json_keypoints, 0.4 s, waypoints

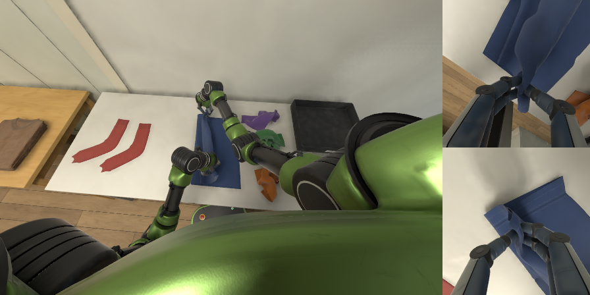R 704 -76 97, 0 0 -100, -65 -76 0, 1, tips 0 -4 145, 12 14 147, -12 14 147. L 312 -17 161, -1 1 -100, 25 -97 -1, 0, tips 0 17 144, 12 2 145, -12 1 144. Base. Camera 94 -16 845, 42 -12 -90, -26 -97 0
{"right": {"points": [704.3, -76.5, 217.0, 710.7, -68.3, 97.0, 697.1, -84.3, 97.0], "thumb": [0.0, -4.0, 145.3], "index": [11.5, 14.4, 146.7], "middle": [-11.5, 13.8, 147.2]}, "left": {"points": [312.9, -17.6, 280.6, 314.5, -26.3, 160.5, 309.6, -6.9, 160.7], "thumb": [0.0, 17.1, 143.9], "index": [11.5, 1.5, 145.4], "middle": [-11.5, 1.0, 144.3]}, "base": [0.0, 0.0, 0.000]}

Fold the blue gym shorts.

{"right": {"points": [698.6, -90.5, 198.2, 704.8, -82.7, 78.2, 691.8, -97.9, 78.2], "thumb": [0.0, 18.7, 131.2], "index": [11.5, -5.2, 138.2], "middle": [-11.5, -7.9, 137.6]}, "left": {"points": [305.6, -41.5, 237.9, 307.4, -50.5, 117.8, 302.5, -31.1, 118.0], "thumb": [0.0, -3.0, 134.4], "index": [11.5, 17.2, 136.3], "middle": [-11.5, 13.2, 137.7]}}
